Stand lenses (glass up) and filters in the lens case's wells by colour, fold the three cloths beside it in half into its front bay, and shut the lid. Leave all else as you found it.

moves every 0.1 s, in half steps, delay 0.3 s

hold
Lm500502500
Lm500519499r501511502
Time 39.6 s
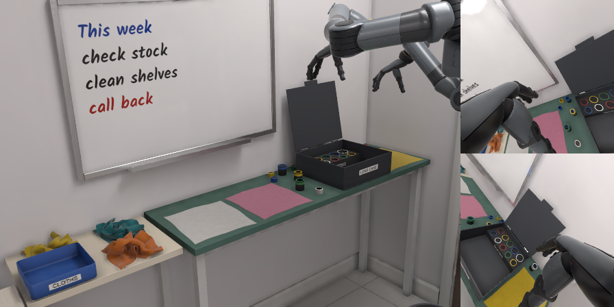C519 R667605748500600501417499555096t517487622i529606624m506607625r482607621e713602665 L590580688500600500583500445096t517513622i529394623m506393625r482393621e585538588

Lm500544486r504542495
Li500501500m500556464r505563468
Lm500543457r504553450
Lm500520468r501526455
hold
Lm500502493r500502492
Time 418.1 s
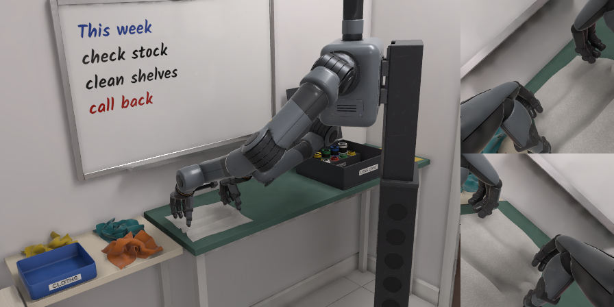C519 R494686645494599508437490577047t512500624i525564625m506564625r486564621e585630674 L456687618495600507544509411047t512500623i525436625m506437624r486436621e523603535

R513490472516500511500e480492501 L519488473516500511500
R513502474512500508500e478492499 L519502475512500508500
R515518477508500504500e480492495 L519516477508500504500
R511524484e486494495 L513524482504500502500
R504522492e490494498 L506524490
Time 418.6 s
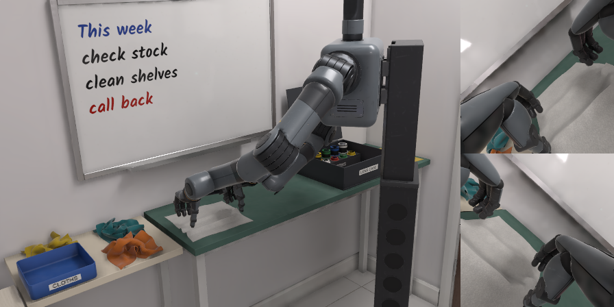C519 R497684638485596522438474574047t512500624i525564625m506564625r486564620e582629672 L460684611485597521542525413047t512500623i525436625m506437624r486436621e530600524

R502520496e490496500 L502522498
R502516498e492496502 L500514502
Re494498502
L502502500
hold
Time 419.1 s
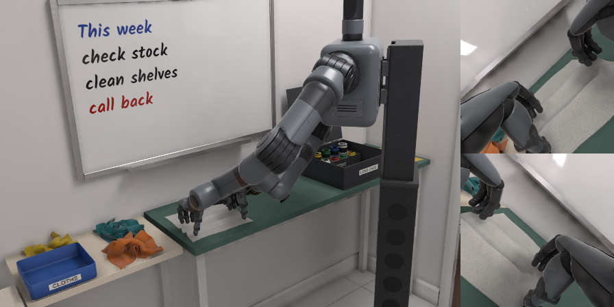C519 R499689636485596524439472574047t512500624i525564625m506564625r486564620e578627671 L462689609484596523542527413047t512500623i525436625m506437624r486436621e530600524

hold
L500500500
R500502502
L500502500
R500502500
R500504500 L500502500
hold
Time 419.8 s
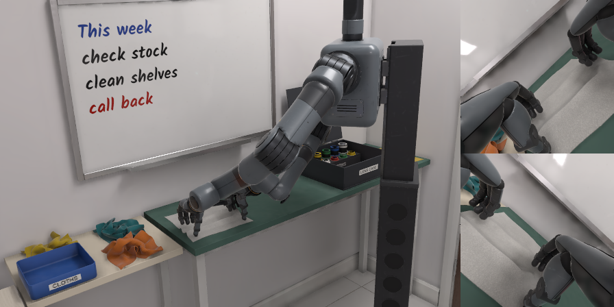C519 R499690636485596523438472574047t512500624i525564625m506564625r486564621e578627672 L462690609484596523542527413047t512500623i525436625m506437624r486436621e529600525

hold
hold
R502502498 L500500498
R504502494 L504502496
R508502490 L506502492
R508502488 L506504490
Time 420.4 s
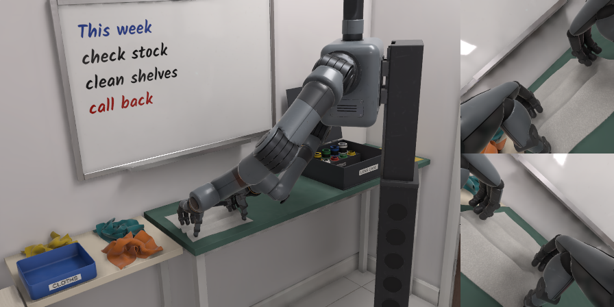C519 R499690636485596523438473574047t511501624i525564625m506564625r486564621e578627671 L462690608484596522542527413047t512500623i525436625m506437624r486436621e529599525

R508502488 L506504490t501501499
R508502488 L506504490t500504499
R509502486 L506504490t500508498
R509502486 L508502490t500510498
R507502486 L508504488t499511498
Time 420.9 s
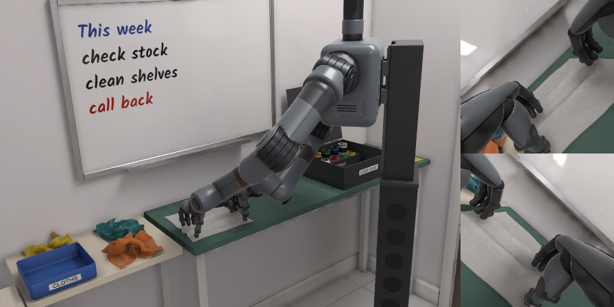C519 R500690633485596523438473574043t512504624i525564625m506564625r486564621e579627670 L463690607484596523542527413044t511497623i525436625m506437624r486436621e530598523

R507502486 L506504488
R506502488 L506504490t500503500
Lt501496501
Lt502492501
Lt503491501
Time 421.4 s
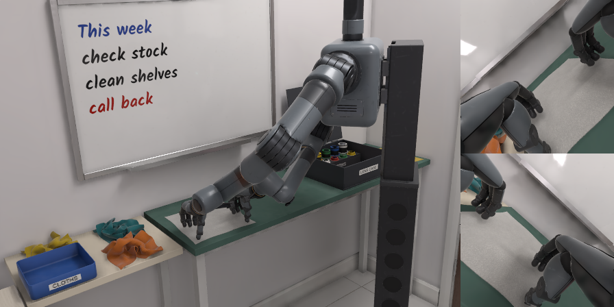C519 R502690631485596523438473574043t511505624i525564625m506564625r486564620e579627668 L465690605484596522542527413051t511503622i525436625m506437624r486436621e530597522

Lt503490501
hold
R500498500 L500498504t501495502
R500492500e494498508 L498492506t500502501
R496486504e489496516 L496486508t499506500
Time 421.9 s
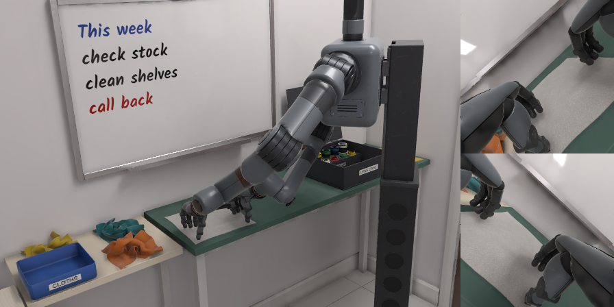C519 R502690630485596523438473574042t511505624i525564625m506564625r486564620e579627668 L465691603484596522542526413042t512494623i525436625m506437624r486436621e531597521

R494482512496500498500e487496524 L494482512498500498500t499507499
R491484520490500496500e493498532 L489484518492500494500
R487492528486500491500 L483490525486500491500
R485498531484500489500 L481496529484498489500
R483500531482500489500 L479500529482498489500
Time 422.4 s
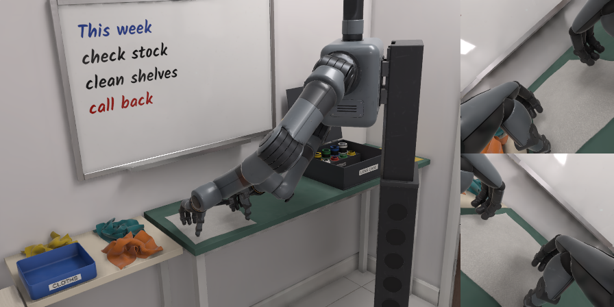C519 R501687632487597520438476575047t512501624i525564625m506564625r486564620e578627673 L464687606487597520542524413046t512499624i525436625m506437624r486436621e531599522

R483502533484500491500 L479502531482500489500
R483506533484500491500 L479504533484500489500
R483510531488500492500 L479506531488500492500
R483512527494500496500 L481510527
R485510519 L487512520
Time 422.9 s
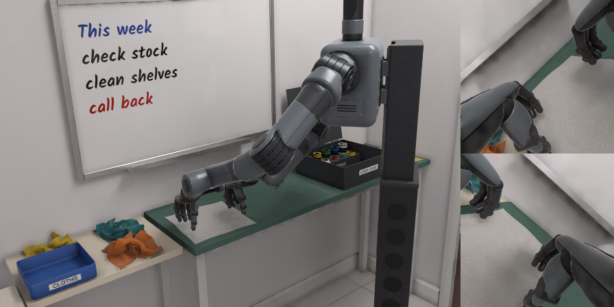C519 R497687640496600505437493577047t512500624i525564625m506564625r486564621e579627681 L458688614496600505545506411047t512500623i525436625m506437624r486436621e525603532

R491510514 L491510514
R496506510500500500500 L494506508
R498502504
hold
hold
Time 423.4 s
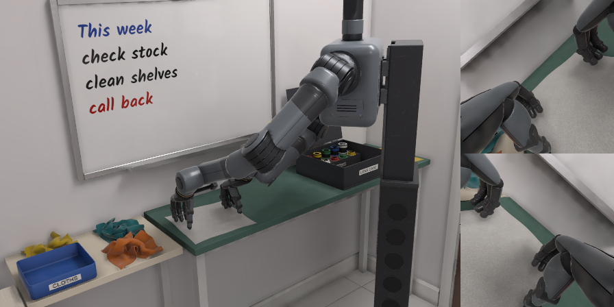C519 R494690646498600502436497577047t512500624i525564625m506564625r486564621e578627683 L455690619498600502545503411047t512500623i525436625m506437624r486436621e522604539

hold
R498502504 L496502502496500500500
R494506508498498498500 L494504506
R494510510 L496508506498502498500
R498512506500500500500 L498510502
hold
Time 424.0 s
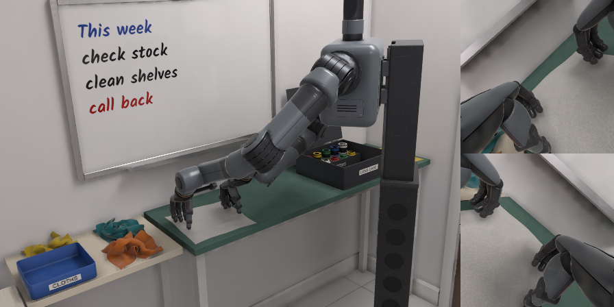C519 R493690646499600502436498577047t512500624i525564625m506564625r486564621e578626684 L454691619498600501545501411047t512500623i525436625m506437624r486436621e521605541

hold
L502500500
R500500500
hold
hold
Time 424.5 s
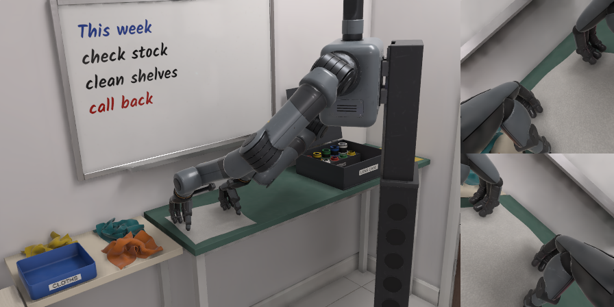C519 R493692647499600502436498577047t512500624i525564625m506564625r486564621e578626684 L454692619499600500544501410047t512500623i525436625m506437624r486436621e521605542

R500500500 L500500500
R500504500 L500502500
R500506500 L500504500
R500506500 L500506500
R500506502 L500506500
L500506500
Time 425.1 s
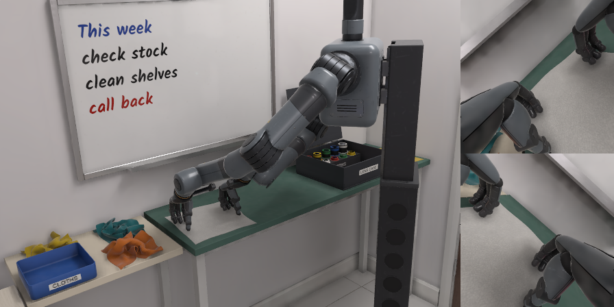C519 R493693647499600502436498577047t512500624i525564625m506564625r486564621e578626683 L454693619499600501544501410047t512500623i525436625m506437624r486436621e521605542

L498508500
R500506500 L500508500
L500508498
hold
hold
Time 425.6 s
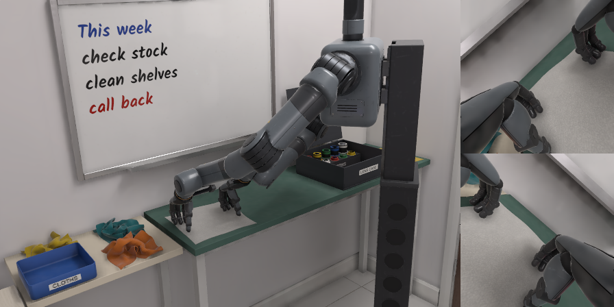C519 R493693647499600501436498577047t512500624i525563625m506564625r486564621e578626683 L454693620499600501544501410048t512501623i525437624m506437624r486436621e520605543

Lt503483500
Lt504479500
hold
Lt505475498
Lt506467495
Lt506467493
Lt506471492
